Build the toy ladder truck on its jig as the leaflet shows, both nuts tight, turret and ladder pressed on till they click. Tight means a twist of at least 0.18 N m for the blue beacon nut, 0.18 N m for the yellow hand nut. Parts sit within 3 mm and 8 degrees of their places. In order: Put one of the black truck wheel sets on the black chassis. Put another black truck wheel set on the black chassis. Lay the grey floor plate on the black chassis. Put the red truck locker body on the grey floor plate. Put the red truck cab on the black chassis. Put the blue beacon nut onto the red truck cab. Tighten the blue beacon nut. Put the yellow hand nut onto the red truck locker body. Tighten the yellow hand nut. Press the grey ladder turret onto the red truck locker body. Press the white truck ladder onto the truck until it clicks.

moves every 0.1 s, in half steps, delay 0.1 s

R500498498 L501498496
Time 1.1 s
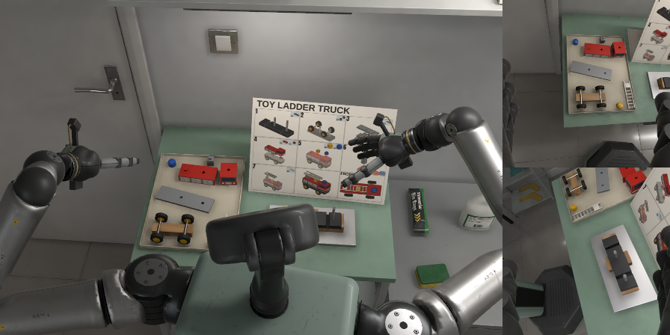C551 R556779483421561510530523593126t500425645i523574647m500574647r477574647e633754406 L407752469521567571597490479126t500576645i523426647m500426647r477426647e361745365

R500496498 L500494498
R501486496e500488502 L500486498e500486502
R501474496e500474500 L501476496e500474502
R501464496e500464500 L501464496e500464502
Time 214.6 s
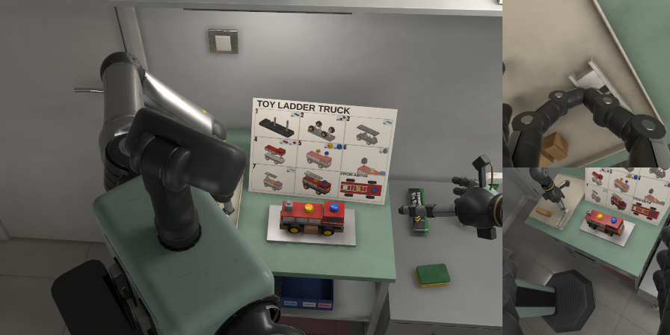C551 R584735422449561561585523547126t500425645i523574647m500574647r477574647e587710313 L467851503501600499580499440000t500505644i523423645m500494646r477421644e415725511

L499482503501430502500
L498484504499432503500
L499488503500448500500t500484491i500505502m500526484r500506502
L500492500500466500500t500491495i500507503m500517491r500507503
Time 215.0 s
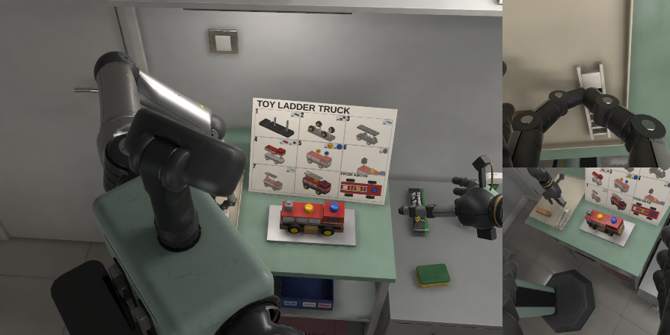C551 R584735422449561561585523547126t500425645i523574647m500574647r477574647e587710313 L467848504500600500599499486000t500505644i523423645m500494646r477422645e413724511

L499494498500484500500t500498498i500507503m500507497r500507503
Lt500501500i500500501m500503499r500499500
Lt500500499i500491496r500491496
Lt500500499i500486494m500503499r500487494
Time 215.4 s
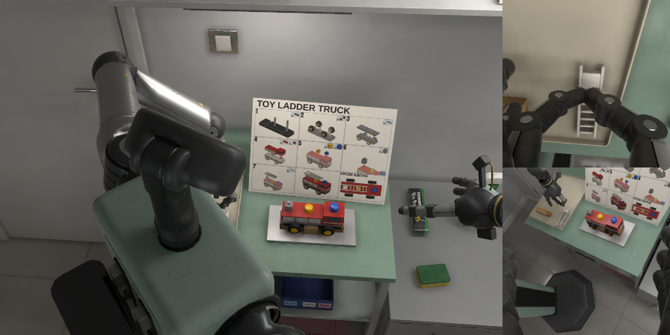C551 R584735422449561561585523547126t500425645i523574647m500574647r477574647e587710313 L467847505501600500600499497000t500507644i523426647m500493646r477426647e413724511

Li500487494m500502499r500488494
L499500498t500505500i500488494m500496500r500488494
L499502498t500515501i500487491m500485501r500485491
L500504496500498500500t500521501i500487491m500479501r500485490
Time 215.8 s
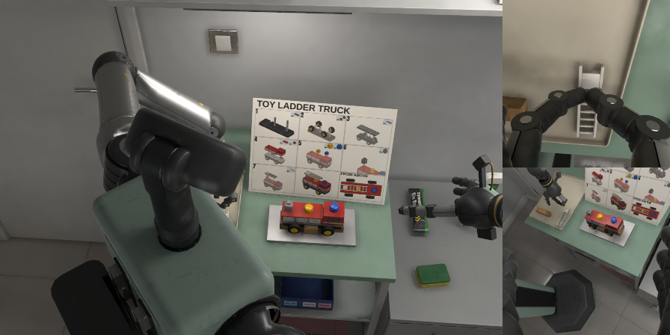C551 R584735422449561561585523547126t500425645i523574647m500574647r477574647e587710313 L467847505501600500600499497000t500510644i523412640m500492646r477412640e413724511

L500506496t500519501i500488491m500482501
L501508497t500512500i500491493m500489500r500494495
L502510496r500496496e515500505
L501510494t500502500m500499500
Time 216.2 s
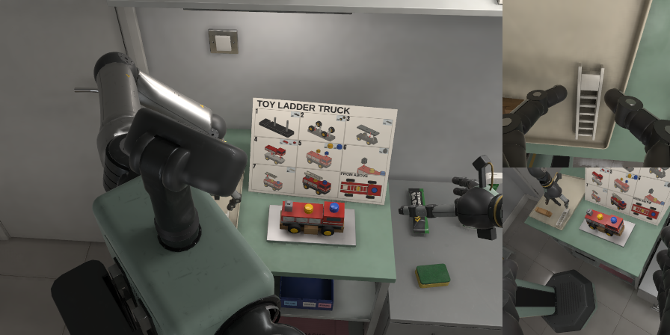C551 R584735422449561561585523547126t500425645i523574647m500574647r477574647e587710313 L467849504501600500600499498038t500529645i523399631m500472647r477400631e415725511

L502508496
L500508496500498500500t500499500m500501499
L502508496r500498498
L502508496
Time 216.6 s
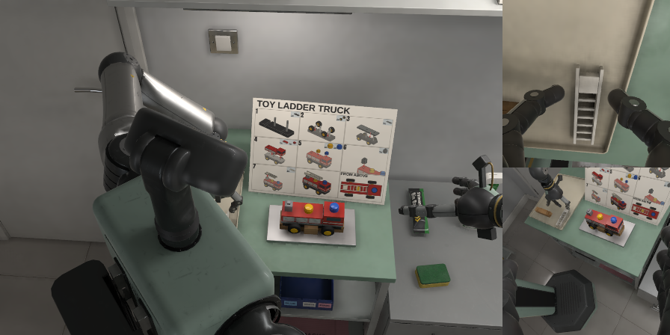C551 R584735422449561561585523547126t500425645i523574647m500574647r477574647e587710313 L468851504501600500600499499039t500529645i523398629m500473647r477401633e417726511

L500508496t500499500m500501500
L500508496r500497498
L500510496
L500510496r500496496
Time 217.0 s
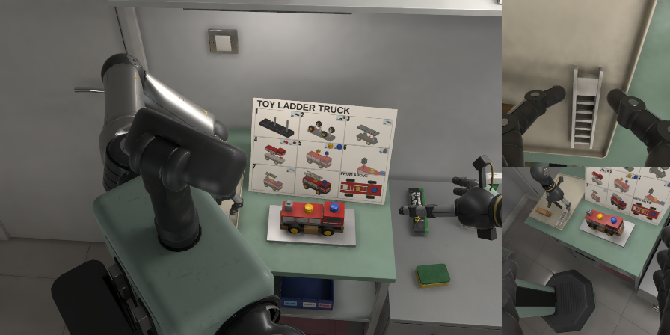C551 R584735422449561561585523547126t500425645i523574647m500574647r477574647e587710313 L468854503501600500600499499037t500529645i523398629m500473647r477401633e418727512

L500508496r500497497
L500508496
L498510497
L498510497
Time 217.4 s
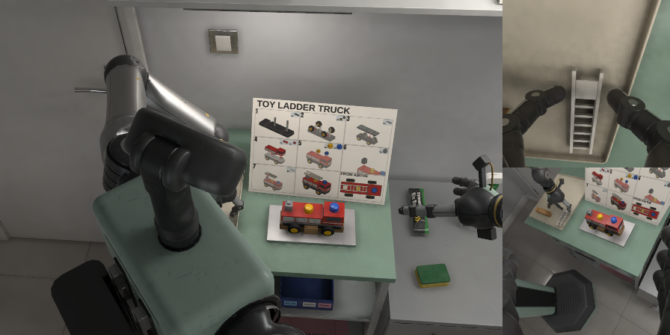C551 R584735422449561561585523547126t500425645i523574647m500574647r477574647e587710313 L468856503501600500600499498037t500529645i523398629m500474647r477398630e419728512

L499510498
L501508497
L501506497
hold
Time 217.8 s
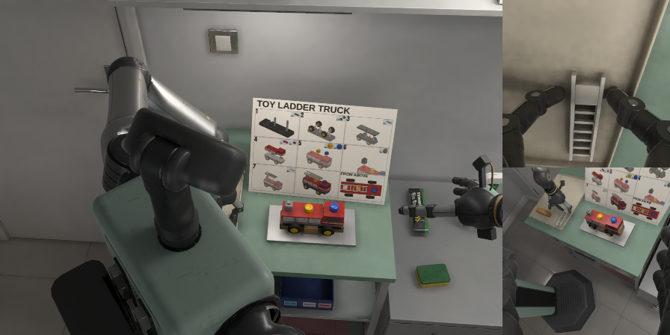C551 R584735422449561561585523547126t500425645i523574647m500574647r477574647e587710313 L468858503501600500600499498037t500528645i523398629m500474647r477398629e420729512

hold
L497502499
L497504499
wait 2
Lt500497500m500503500
Lt500495500m500505500
hold
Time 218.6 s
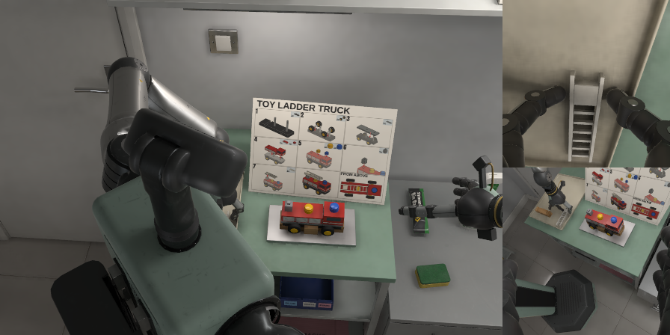C551 R584735422449561561585523547126t500425645i523574647m500574647r477574647e587710313 L469858503501600500600499498035t500527645i523398629m500475646r477398629e420729512

L496504498
Lt500495500m500504500
Lm500504500
Lt500495500m500504500
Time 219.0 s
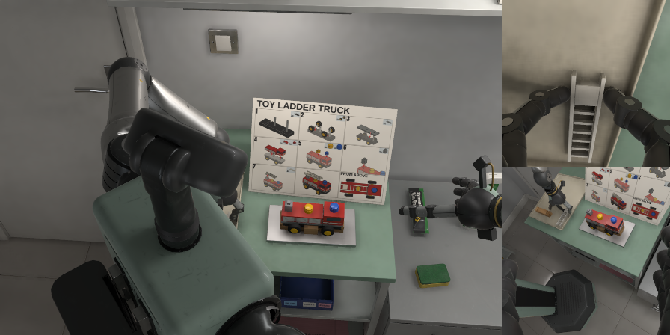C551 R584735422449561561585523547126t500425645i523574647m500574647r477574647e587710313 L469858503501600500600499498027t500524645i523398629m500479646r477398629e420729512

Lt500498499m500503499
Lt500492498i500504503m500511497r500503503
Lt500487496i500506505m500519493r500506505
L494502499t500485495i500506505m500521492
L494498499t500484495i500506505m500521492r500506505
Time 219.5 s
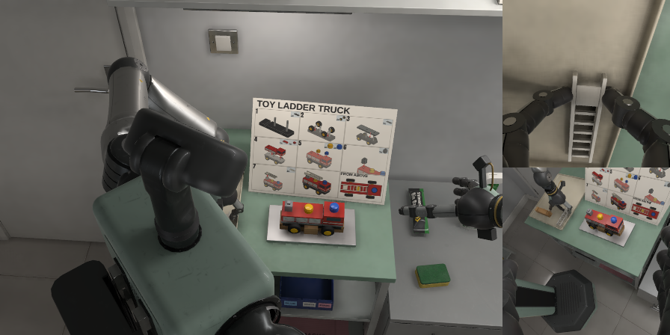C551 R584735422449561561585523547126t500425645i523574647m500574647r477574647e587710313 L469858503501600500600499498024t500523645i523402633m500481646r477402633e420729512

L496488498501498502500i500506505r500506505
L501472497502496499500i500507505r500507505
L510452496507490496500i500507504r500507505
L523434495514478492500
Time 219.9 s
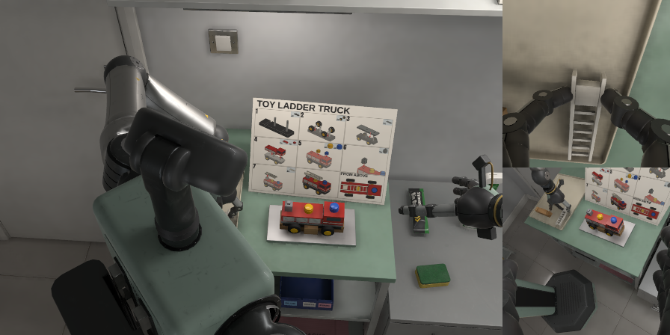C551 R584735422449561561585523547126t500425645i523574647m500574647r477574647e587710313 L470853503502600502600498503024t500522645i523410639m500481646r477410639e417727511

L543426490518462484500i500506504r500505503
L564420489521444477500i500507504m500522491r500503502
L578422485516430473500e526492507
L589430484509424469500i500503502r500502501e548494513
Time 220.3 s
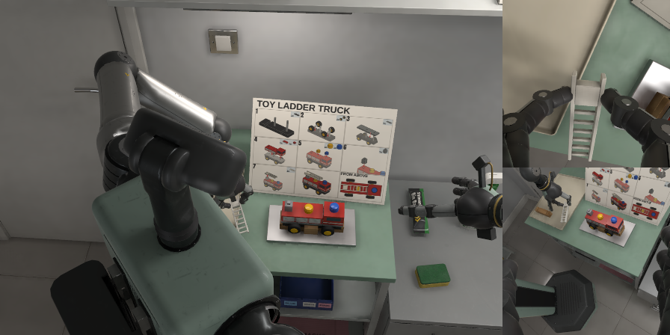C551 R584735422449561561585523547126t500425645i523574647m500574647r477574647e587710313 L483836500513597518590480540024t500522645i523417643m500481646r477413641e416724512

L595440486498420473500i500503501r500501500e575498515
L598452486481416481500e591498514
L592468490472420494500i500501500r500502501e607496509
L586482491468426506500i500502501r500504502e613500503
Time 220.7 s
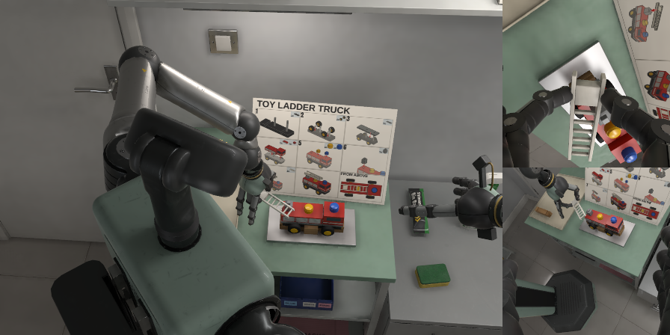C551 R584735422449561561585523547126t500425645i523574647m500574647r477574647e588710313 L506826498513598515542481589024t500522645i523420644m500481646r477415642e434723514

L572496491468436513500
L551506492475452516500
L532512494482468513500r500503501
L515512498493484507500
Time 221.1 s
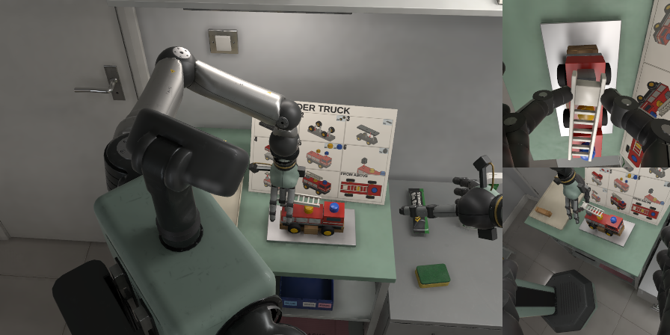C551 R584735422449561561585523547126t500425645i523574647m500574647r477574647e587710312 L516827496501600500514499599024t500522645i523422645m500481646r477419644e451725513

L504508500
L499504498500500500500r500502501
hold
hold
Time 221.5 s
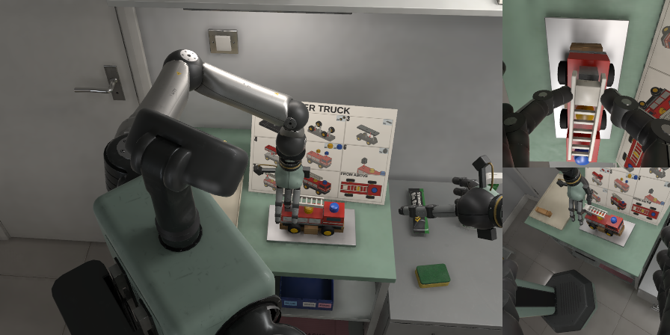C551 R584735422449561561585523547126t500425645i523574647m500574647r477574647e587710312 L517829496500600499511501599024t500522645i523422645m500481646r477422645e453726512

hold
hold
L497498499
hold
hold
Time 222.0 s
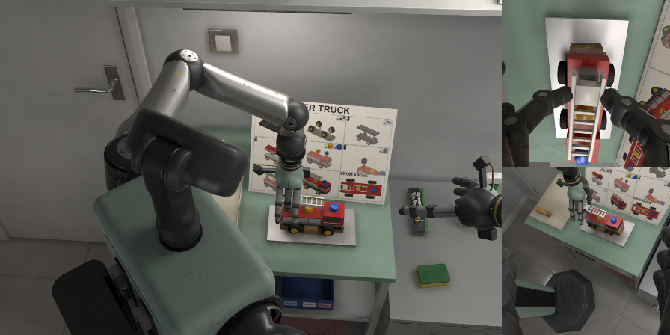C551 R584735422449561561585523547126t500425645i523574647m500574647r477574647e587710312 L517829496500600500512500599024t500522645i523422645m500481646r477422645e453726513

L497498499
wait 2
L500502500499498498500
L500506500498498497500
L500510500500498496500
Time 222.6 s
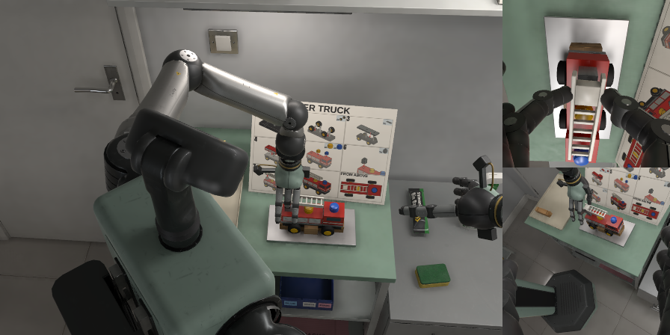C551 R584735422449561561585523547126t500425645i523574647m500574647r477574647e587710312 L517829497501600499511501599024t500522645i523422645m500481646r477422645e452726513

L500512500500498496500
L500512500
L499510498
L498508497
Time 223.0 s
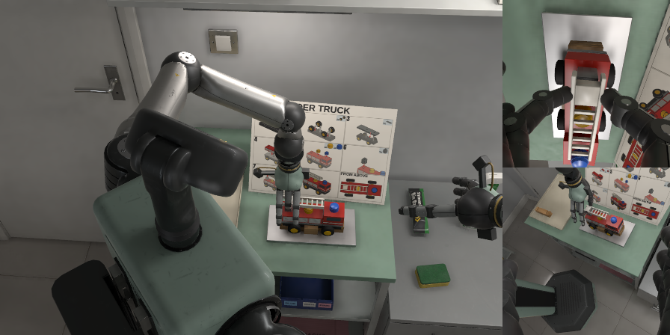C551 R584735422449561561585523547126t500425645i523574647m500574647r477574647e587710312 L517832497503600499510501600024t500522645i523422645m500480646r477422645e452727512

L499504498
hold
hold
L497504499t500483494m500526489
L497508499t500478491m500533483
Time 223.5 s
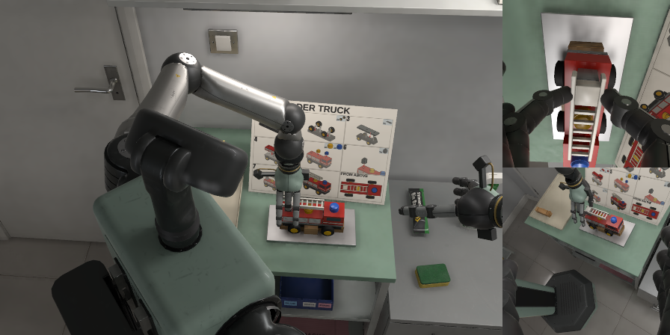C551 R584735422449561561585523547126t500425645i523574647m500574647r477574647e587710312 L517833497503600499510501600024t500522644i523422645m500481646r477422645e452728512

L499508498t500477490m500534482
L499510498t500477490
hold
Lm500534483
L497502499
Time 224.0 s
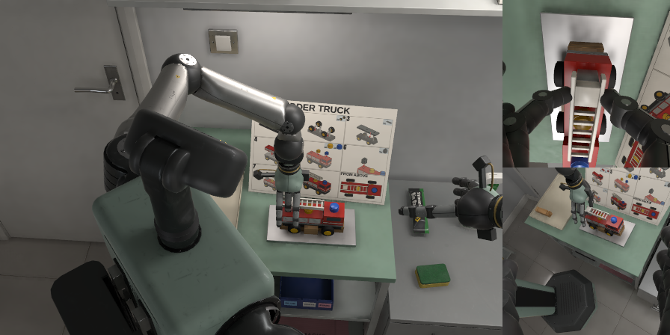C551 R584735422449561561585523547126t500425645i523574647m500574647r477574647e587710313 L517833497503600499510501600023t500522644i523422645m500481646r477422645e452728512

L497496499
L497492499
L499488498
L499488498
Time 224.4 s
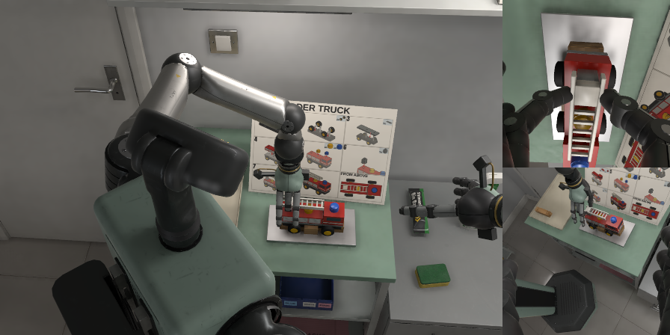C551 R584735422449561561585523547126t500425645i523574647m500574647r477574647e587711313 L518832497503600498510501599023t500522644i523422645m500481646r477422645e452728512

L496492498
hold
hold
L496498500t500479492m500532484
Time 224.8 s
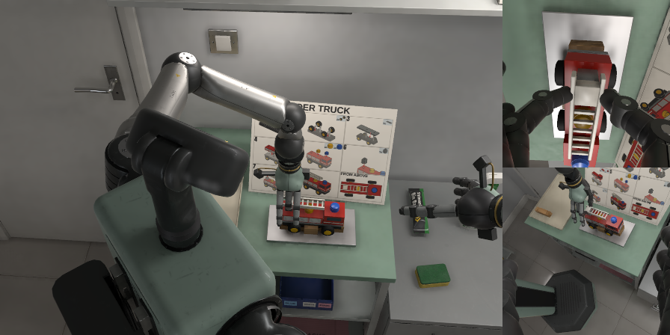C551 R584735422449561561585523547126t500425645i523574647m500574647r477574647e587710312 L518832497503600498510501600023t500522644i523422645m500481646r477422645e452728512

L496502500t500483494i500501500m500527488
L496504498t500485495m500524490
L496506498t500486496m500521492
Lt500487496m500520493
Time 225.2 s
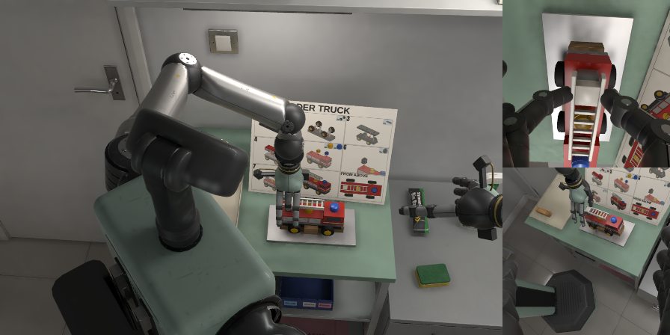C551 R584735422449561561585523547126t500425645i523574647m500574647r477574647e587710312 L517833497503600499510501600024t500522645i523423645m500481646r477422645e452728512

Lt500488496m500518493
Lt500489497m500517494
hold
Lt500492498m500512496
Lt500497499m500504499
Lt500500499m500499500
Lt500501500
Lt500501500
Lt500501500m500499500
Lt500503500m500498500
Lt500508500i500492496m500493500r500492496
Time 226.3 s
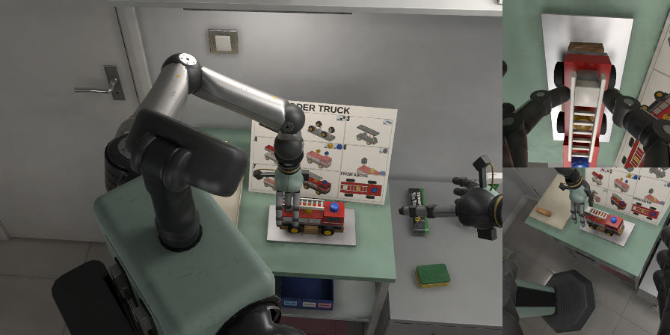C551 R584735422449561561585523547126t500425645i523574647m500574647r477574647e587710312 L517833497503600499510501600029t500525645i523423645m500477647r477422645e452728512

Lt500508500i500484491m500492500r500486492
Lt500505500i500481489m500494500r500486492
Li500484490r500487491
Li500489492r500488492
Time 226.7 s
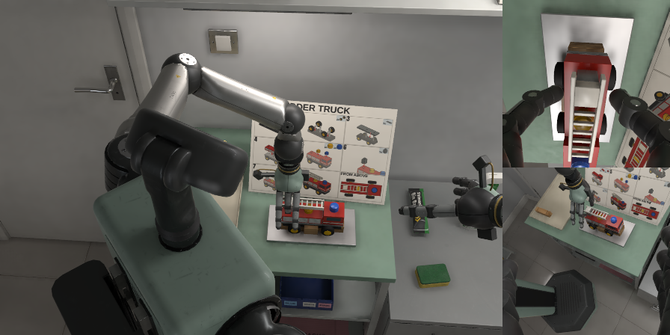C551 R584735422449561561585523547126t500425645i523574647m500574647r477574647e587710312 L517833497503600499510501600043t500531645i523405635m500470647r477408637e452728512

Li500493494r500490493
Lr500493495
Li500496496
Li500496496r500499499
Li500497498
Lt500502500m500498500
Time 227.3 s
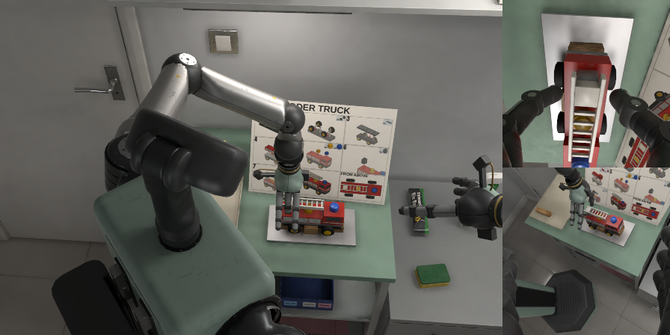C551 R584735422449561561585523547126t500425645i523574647m500574647r477574647e587710312 L517833497503600499510501600043t500531645i523400632m500470647r477398630e452728512

L499490498t500505500i500496497m500495500
L497480499t500509500i500498498m500491500
L492462495502500496500t500511500m500489500
L486446490506500494500t500513500m500488500
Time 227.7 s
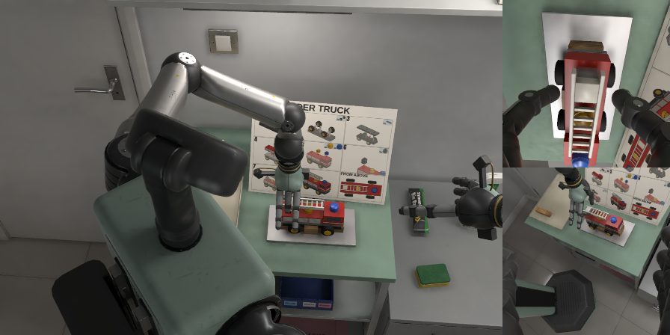C551 R584735422449561561585523547126t500425645i523574647m500574647r477574647e587710312 L517830497504600499510501599054t500536645i523398630m500465647r477398629e450726513

L472428477513500487500t500512500i500498498m500489500
L458420467521498480500e441466508
L450424458526498474500e439472505
L449434456528500473500e450480503
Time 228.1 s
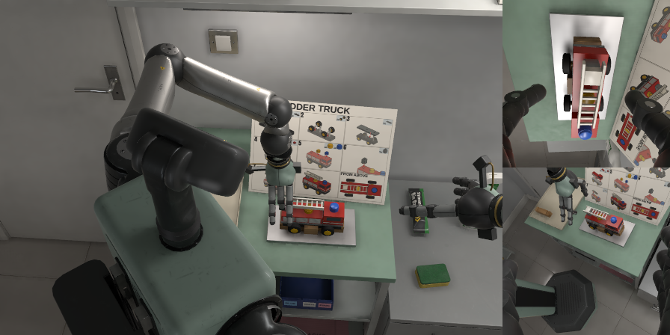C551 R584735422449561561585523547126t500425645i523574647m500574647r477574647e587710312 L511815492515598511508488599077t500548645i523399631m500453647r477398629e437720515

L462454465521500480500e472492501
L476472477513500487500e487500501
L488488489e497500502
hold
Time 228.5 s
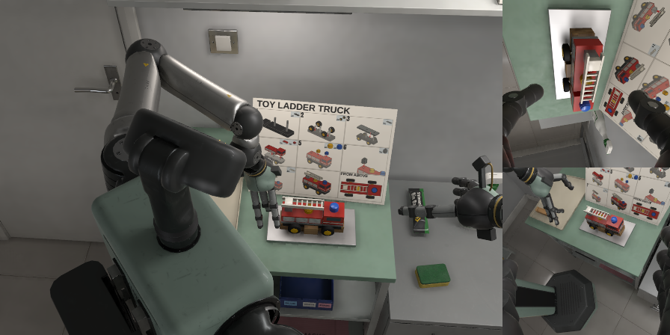C551 R584735422449561561585523547126t500425645i523574647m500574647r477574647e587710313 L504806485528593524505473596079t500549645i523399631m500452647r477398629e433719515

L499498498500500500500
hold
hold
hold
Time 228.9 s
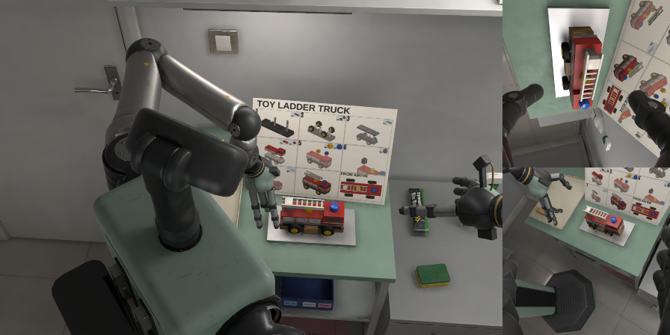C551 R584735422449561561585523547126t500425645i523574647m500574647r477574647e587710313 L504806485529593524505473596079t500549645i523399631m500452647r477398629e433719515

hold
hold
hold
hold
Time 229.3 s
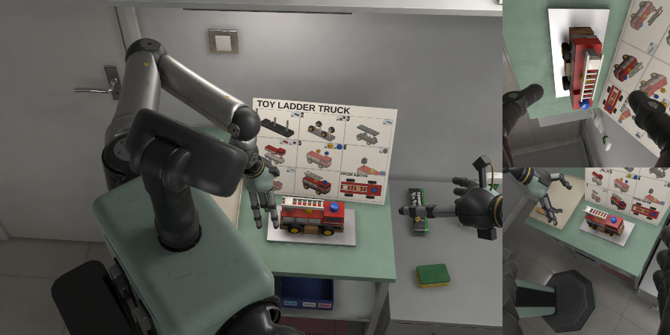C551 R584735422449561561585523547126t500425645i523574647m500574647r477574647e587710313 L504806485528593524505473596079t500549645i523399631m500452647r477398629e433719515

hold
hold
hold
hold
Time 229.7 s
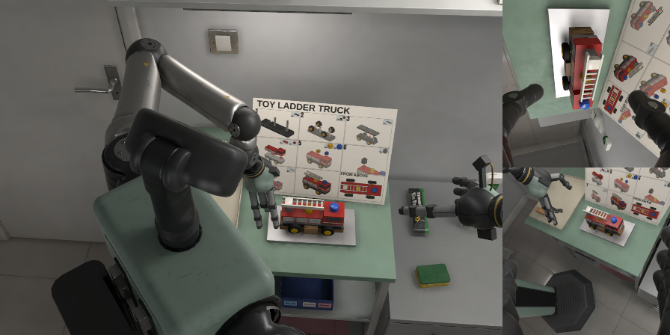C551 R584735422449561561585523547126t500425645i523574647m500574647r477574647e587710313 L504806485528593524505473596079t500549645i523399631m500452647r477398629e433719515

done
